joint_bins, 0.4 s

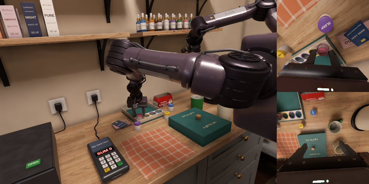R joints 136 24 -127 94 -72 40 153, 508 -142 255, 0 0 -100, 0 -100 0, 110. L joints 104 31 -125 79 -44 13 103, 639 163 56, 27 -22 -94, 63 77 0, 44. Torso joints 790. Base. Camera -105 563 478, 83 -45 -32, -50 -86 -8

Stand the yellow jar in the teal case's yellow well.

128 128 128 128 128 128 128 255 137 124 141 150 113 118 148 127 128 128 128 128
